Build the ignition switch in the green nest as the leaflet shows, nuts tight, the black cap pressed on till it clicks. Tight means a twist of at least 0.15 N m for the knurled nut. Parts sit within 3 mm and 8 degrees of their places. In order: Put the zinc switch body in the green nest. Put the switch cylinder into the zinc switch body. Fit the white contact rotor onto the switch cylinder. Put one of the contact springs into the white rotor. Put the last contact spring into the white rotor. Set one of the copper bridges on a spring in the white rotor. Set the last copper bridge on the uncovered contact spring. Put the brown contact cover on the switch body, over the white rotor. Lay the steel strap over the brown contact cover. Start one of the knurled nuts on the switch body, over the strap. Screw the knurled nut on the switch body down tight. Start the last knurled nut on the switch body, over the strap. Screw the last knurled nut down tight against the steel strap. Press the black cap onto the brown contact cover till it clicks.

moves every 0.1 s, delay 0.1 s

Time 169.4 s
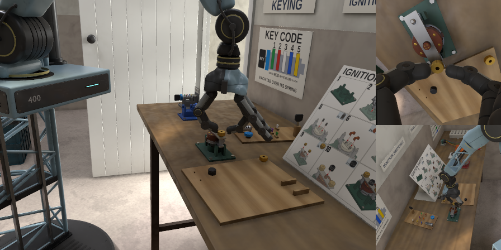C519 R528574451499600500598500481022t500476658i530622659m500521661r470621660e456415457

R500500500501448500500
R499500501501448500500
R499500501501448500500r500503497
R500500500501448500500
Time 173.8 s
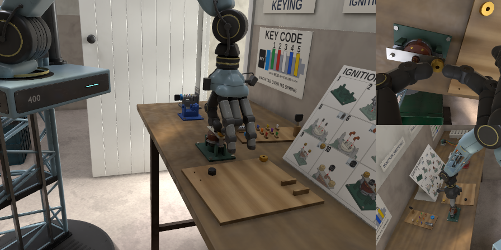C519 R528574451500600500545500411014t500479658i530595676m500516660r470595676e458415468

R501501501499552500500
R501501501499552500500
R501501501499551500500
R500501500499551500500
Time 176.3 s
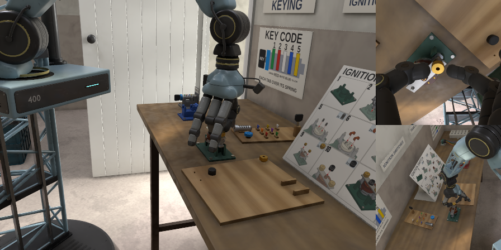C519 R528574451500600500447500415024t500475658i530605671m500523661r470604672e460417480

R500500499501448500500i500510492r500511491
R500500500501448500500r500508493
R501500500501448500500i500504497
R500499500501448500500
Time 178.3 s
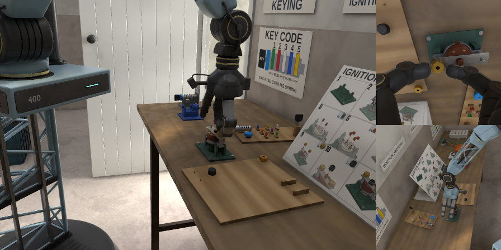C519 R528574451500600500476500597023t500476658i530625657m500522661r470625657e453420431

R499501500500449500500
R500501500500450500500
R500500501501462500500
R499500500501481500500
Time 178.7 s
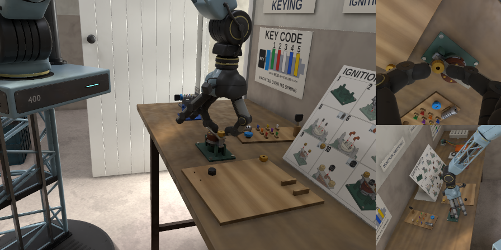C519 R528575451500600500416500554023t500476658i530625657m500522661r470625657e452424420

hold
hold
hold
R500499500499502500500t500504500m500496500
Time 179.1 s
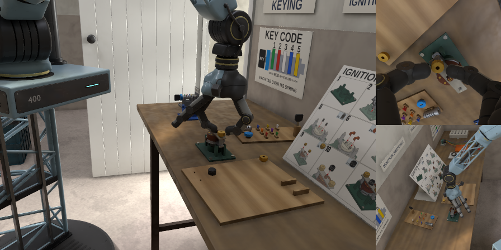C519 R527575452500600500408500539023t500476658i530625657m500522661r470625657e452425417

R500498500499503500500t500505500m500494500
R500499500500505500500
R500500500500508500500t500504500m500494500
R500500500500516500500t500499499m500494499
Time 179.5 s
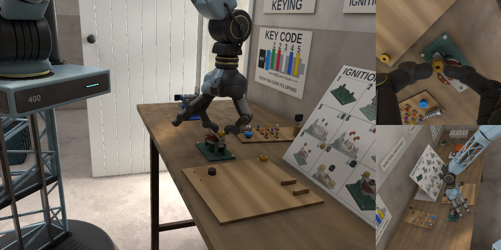C519 R527574452500600500409500542016t500479658i530625657m500518661r470625657e452424418

R500500501499525500500t500503497i500497502m500492496r500498502
R500501500499537500500t500509493i500493506m500484490r500495505
R501500500499547500500t500515491i500493506m500479486r500491508
R501499500500551500500i500492506r500491507
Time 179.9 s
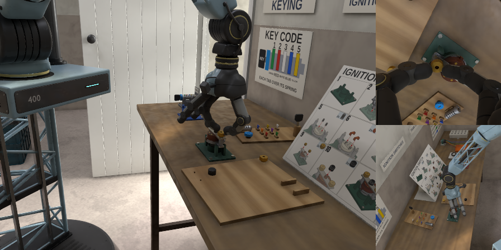C519 R527574452500600499425500566014t500478659i530623658m500516661r470624657e452422424

R501499500500551500500t500516491i500492506m500478486r500492506
R501500499499552500500i500492506r500492506
R500499499499552500500i500492505r500492505
R500499500499551500500i500492505r500492505
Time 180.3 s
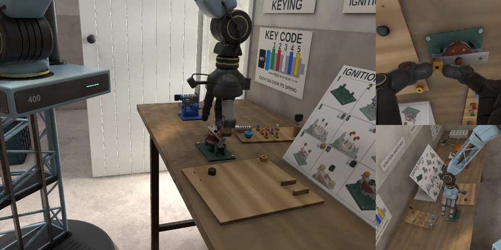C519 R528574452500600500489500599014t500479658i530614665m500516661r470614666e454419435

R500500500500551500500i500492505m500477486r500494504
R501500500500552500500i500492505r500493504
R501500500500552500500i500492505
R500500500499551500500i500494503r500497502
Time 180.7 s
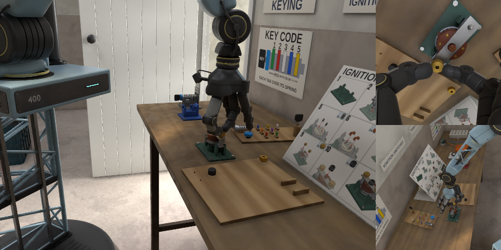C519 R528574451500600500568500573014t500479659i530603672m500516661r470605672e455416444

R500500499499551501500r500497501
R500500500500551500500
R500500500500552500500i500497501r500499500
R500500500499552500500r500497501
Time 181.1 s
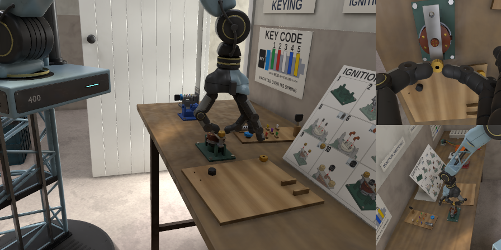C519 R528574451500600500600500506014t500479659i530597675m500516661r470599675e456415453

R500500500499551500500r500496502
R500500500499551500500
R500501500499551500500
R500501500499549500500
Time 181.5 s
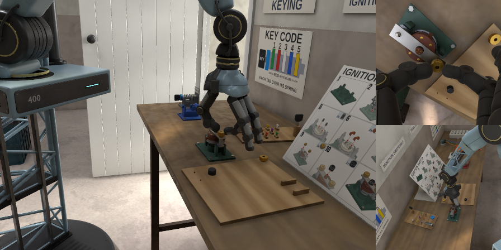C519 R528574451500600501577500436014t500479659i530595676m500516661r470596676e457415463

R500500500499541500500
R500501500499533500500
R500501500500529500500
R500501500500528500500
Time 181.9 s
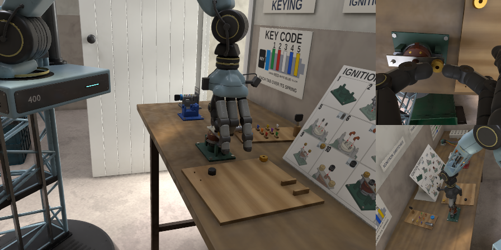C519 R528574451500600500525500403014t500479659i530595676m500516661r470595676e458415470

R500501500499528500500
R500500501499528500500
R500500501499528500500
R500500500500528500500
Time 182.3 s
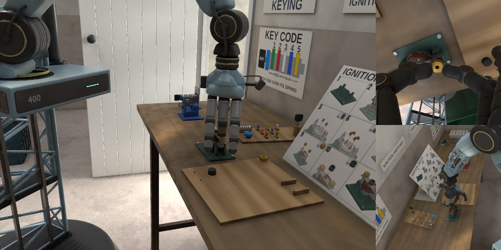C519 R528574451500600500484500401014t500479659i530595676m500516661r470595676e458416476

R500500500500528500500
R500501500500529500500
R500501500499529500500
R499500501499529500500
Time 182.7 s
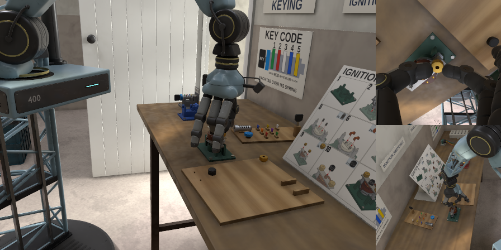C519 R528574451501600501450501414013t500479659i530595676m500516661r470595676e459417481

R499500501500528500500
R499501501500526501500
R500501501500516501500
hold
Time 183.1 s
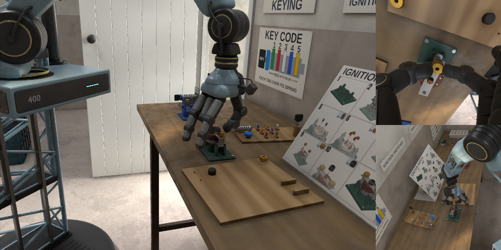C519 R527574451501600500417501445014t500479659i530595676m500516661r470595676e460418487

hold
R500501500500502500500
R500501500500511500500
R500501500500522500500
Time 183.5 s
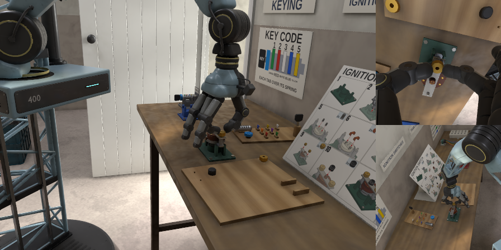C519 R528574451500600500413500450014t500479659i530595676m500516661r470595676e460418488

R499501501499528500500
R499501502499529500500
R500501502500529500500
R500501500500529500500
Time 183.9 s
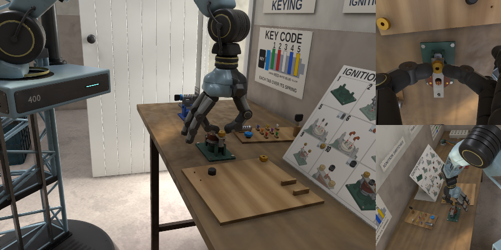C519 R527574451501600500402501479014t500479659i530595676m500516661r470595676e461420493

R500501500500529500500
R500501501500527500500
R500501501500517501500
hold
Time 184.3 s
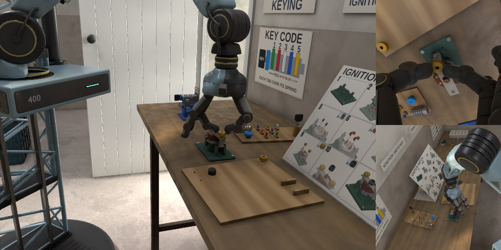C519 R527574452501600500403501525014t500479659i530595676m500516661r470595676e462422499

hold
hold
Rt500508496m500487494
R500500500500499500500t500501500m500499500
R500500500500497500500t500499500m500501500
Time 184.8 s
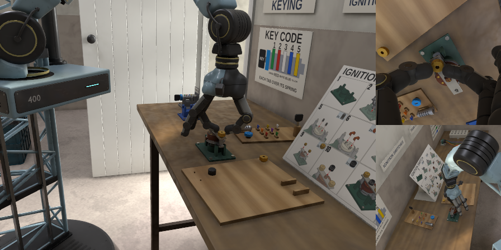C519 R528574452500600500404500530014t500479659i530595676m500516661r470595676e462423500

R500501499500493500500
R500501499500484500500t500498500m500502500
R500500499500475500500
R499500499500463500500t500495500i500502499m500506500r500502499
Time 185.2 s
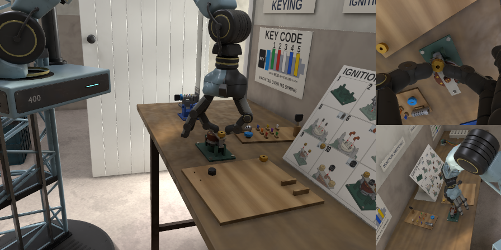C519 R528574452500600500402500518015t500479659i530595676m500517661r470595676e462422498

R500500499501455500500t500497499i500515492m500506499r500515492
R500500499501451500500t500498499i500520489r500519489
R500499499501450500500t500500499i500520488m500501499r500518489
R500499500501449500500i500516489m500499500r500514490
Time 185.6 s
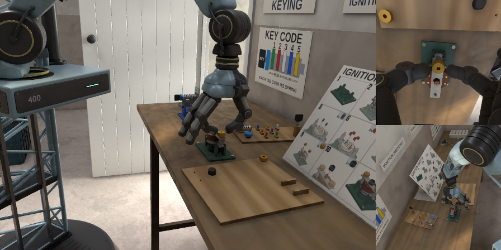C519 R528574451500600500409500458024t500475658i530607670m500523660r470607671e461419489

R500500499501448499500t500501500i500511491r500512491
R500500499501448500500m500499500
R500499500501448500500i500504496r500505496
R501500500501447500500i500504496r500502498
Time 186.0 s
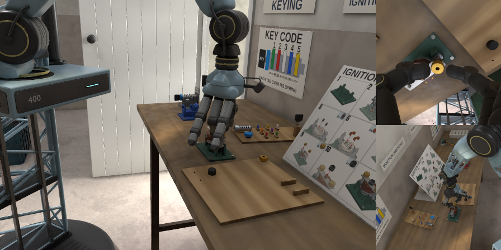C519 R528574451500600500455500411023t500476658i530621660m500522660r470622660e459416479

R501500500501447500500
R501500500501448500500i500505496
R500500500501448500500
R500500500501448500500
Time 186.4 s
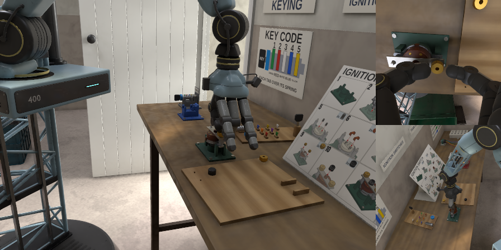C519 R528574451500600500540500408023t500476658i530622660m500522660r470624657e458415469

R500499500501448500500i500501499
R500499500501448500500
R500500500501448500500
R500500500501447500500
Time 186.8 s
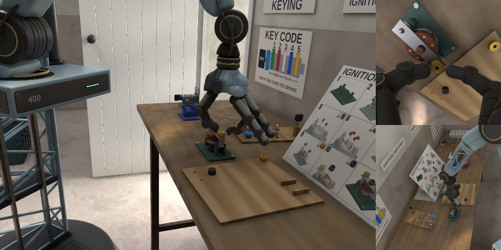C519 R528574451500600500588500453023t500476658i530625656m500522660r470625657e457415459

R500500500501449500500
R500500500501465500500
hold
R500500500500498500500
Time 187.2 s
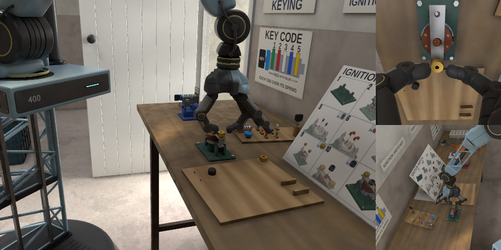C519 R528574451499600500596500529023t500476658i530625657m500522660r470625657e456416451

hold
Rt500501500m500499500
Rt500504500m500495500
R499500500500501499500t500505500
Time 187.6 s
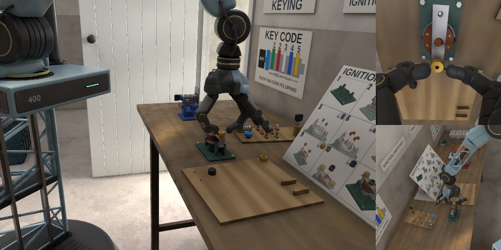C519 R528574451499600500595501531023t500476658i530625657m500522660r470625657e456416451

R499500500500503499500m500495500
R499500500500506500500t500499500m500495500
R500500500500514500500m500495500
R500500500500524500500t500503498i500498502m500494497r500498501
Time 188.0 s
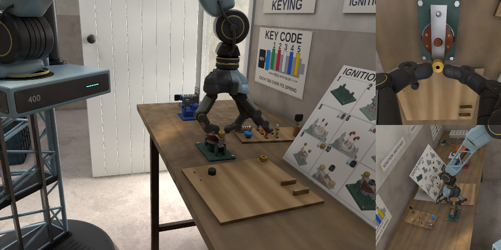C519 R528574451500600500596500527014t500479659i530625657m500517661r470625657e455415451

R499500500500535500500t500510494i500494505m500487492r500494505
R500500500499543500500t500515491i500493506m500480486r500493506
R500500500499547500500i500493506r500492506
R500500500499549500500t500516491i500492506m500478486r500492506
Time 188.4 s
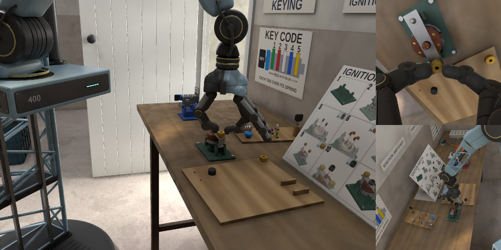C519 R528574451500600500598500480014t500479658i530620661m500516660r470620661e456415457

R499500499500550500500i500492506r500492506
R499500499500549500500i500492506r500492505
R499500500499542500500i500492505r500492505
R500500500499534500500i500492505r500492505
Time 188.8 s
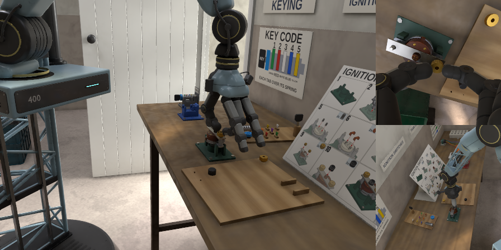C519 R528574451500600500554500416014t500479659i530611668m500516660r470609669e457415466

R500500501499530500500i500495503r500492505
R499500500500529500500i500494503r500492505
R499500500500529500500r500493504
R499501500500529500500
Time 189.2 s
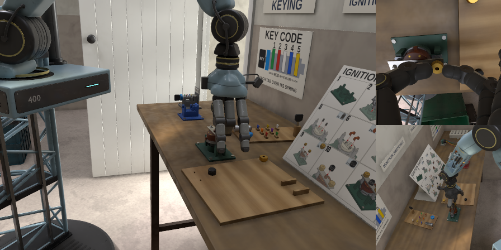C519 R528574451500600500513500401014t500479659i530603673m500516660r470600674e458415472

R500500501499528500500i500495502r500498501
R500500501499528500500
R500501501499529500500i500495502r500499500
R499501501500529500500
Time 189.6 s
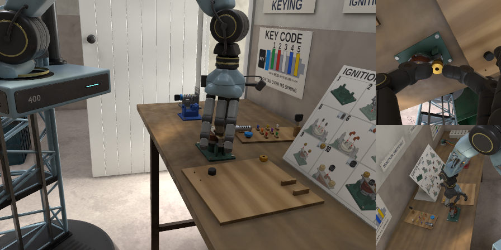C519 R528574451500600500472500404014t500479659i530597675m500516660r470597676e459416477

R500501501500529500500
R500501500500529500500r500498500
R500501501499529500500
R500501502499528500500
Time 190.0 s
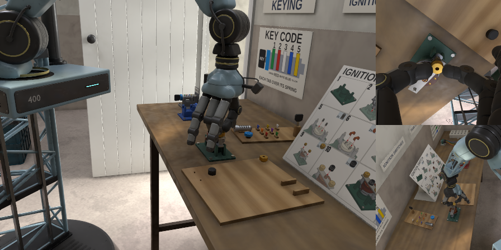C519 R527574451500600500435500424014t500479659i530595676m500516660r470595676e459417482

R500500501500519500500
R501501500500508500500
hold
hold
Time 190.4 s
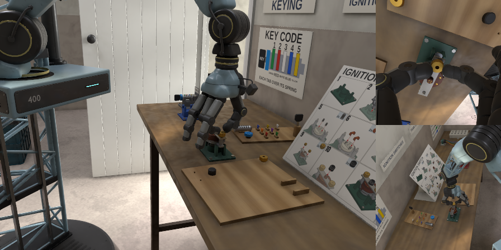C519 R527574451500600500420500441014t500479659i530595676m500516660r470594676e460418486

R500500501500512500500
R500500501500524500500
R500501501500529500500
R500501500500529500500
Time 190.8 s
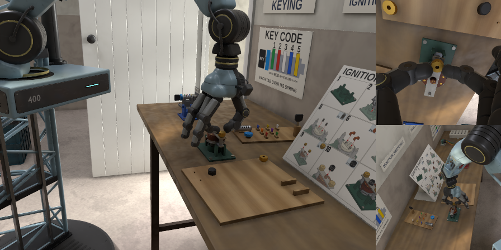C519 R527574452500600500409500459014t500479659i530595676m500516660r470594676e460419489

R500500500500529500500
R501500501499529500500
R501500501499528500500
R500500500500526500500
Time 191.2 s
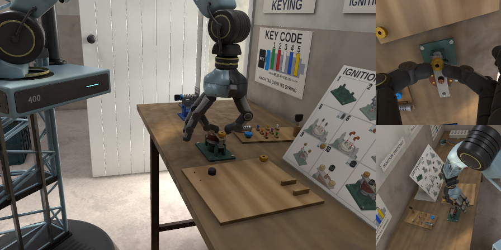C519 R527574452500600500400500500013t500479659i530595676m500516660r470594676e461421495

R500499500500517500500
hold
hold
hold
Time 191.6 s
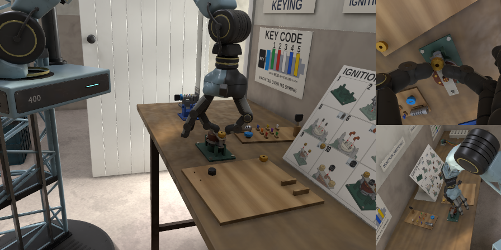C519 R528574452500600500402500520014t500479659i530595676m500516660r470594676e462422499

Rt500508495m500488494
R500500499500499500500t500500501m500499500
R500500499500497500500t500499500m500501500
R500499499500493500500t500499500
R499499500500484500500t500498500m500502500
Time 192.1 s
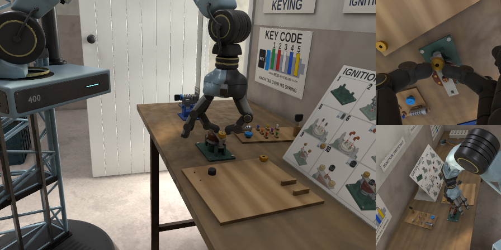C519 R528574452500600500402500519014t500479659i530595676m500516661r470594676e462422498

R499500499500474500500t500498500i500502499m500502500r500502499
R500500499501463500500t500495500i500504498m500505500r500504498
R500500499501454500500t500497499i500515492r500517491
R500500499500450500500t500499499i500520488r500520489
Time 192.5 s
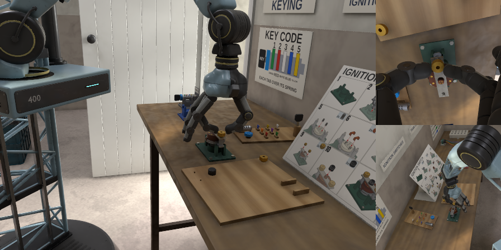C519 R527574452500600500401500490017t500477659i530596676m500518661r470595676e461420493

R500500500500449500500i500519488r500517490
R500499500501449500500i500514490m500500499r500515489
R500500499501449500500i500510492r500511492
R500500499501449500500t500501500
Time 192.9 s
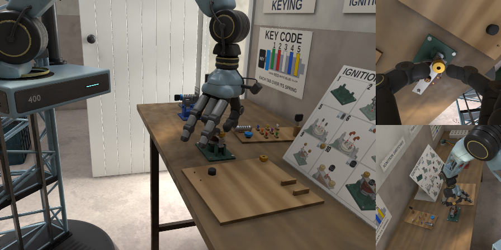C519 R528574451500600499440500420023t500475658i530618663m500522661r470616664e459417483

R500500500501449500500i500504497r500504497
R501500500501449500500
R501500499501449500500i500501499
R500499500501449500500
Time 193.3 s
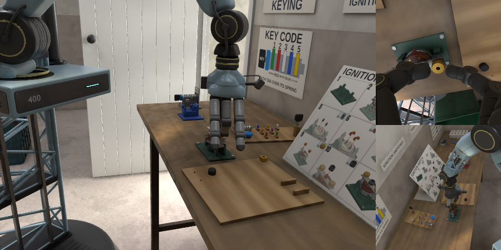C519 R528574451500600500511500401022t500476658i530625657m500521660r470625657e458416473

R500499500501449500500
R500499500501449500500i500503497
R500500500501449500500i500503497
R500500500501450500500
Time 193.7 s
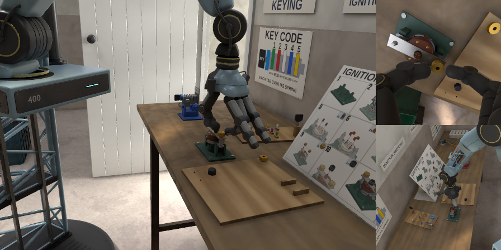C519 R528574451500600500577500436022t500476658i530621660m500521660r470625657e457415463

R500500500501450500500
R500500500501449500500i500503497
R500500500501452500500
R499500500500470500500i500503497
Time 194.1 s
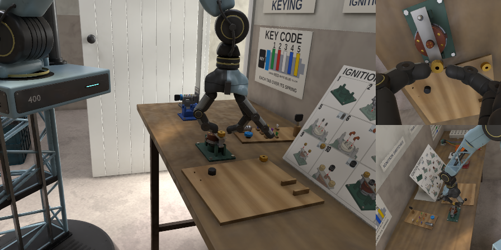C519 R528574451500600500600500505022t500476658i530620661m500521660r470625657e456415454

R500500500500489500500
Ri500503497
Ri500503497
Rt500502499i500506494m500499500
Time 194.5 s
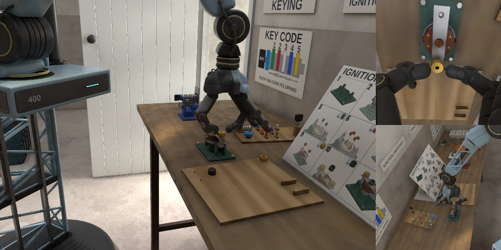C519 R528574451500600500595500532022t500476658i530619662m500521660r470625657e455415451

R499500500500502500500t500505499i500507494m500495500
R499500499500503500500t500505500
R500500499500505500500m500495500
R500500500500508500500t500500501m500495500
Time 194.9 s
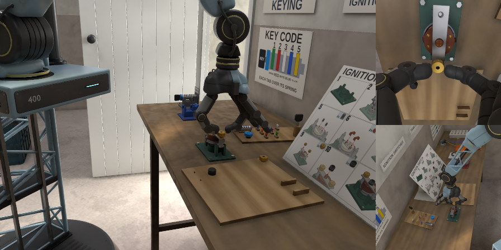C519 R528574451500600500595500530016t500479658i530622660m500518660r470625657e455415451

R500500500500516500500t500501499i500501499m500496498
R500500500500525500500t500507495i500497502m500488493r500497503
R500500500500536500500t500512492i500493506m500482488r500493506
R500500500499545500500t500514491i500491507m500480487r500491508
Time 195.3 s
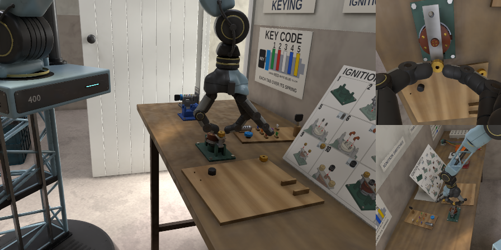C519 R528574451500600500600500507014t500479658i530623659m500516660r470624658e456415453

R500500500499549500500t500516491i500493506m500478487r500492507
R500500500499549500500i500494504r500492506
R500500499499549500500i500497502r500492505
R500501500499548499500i500497502r500494504
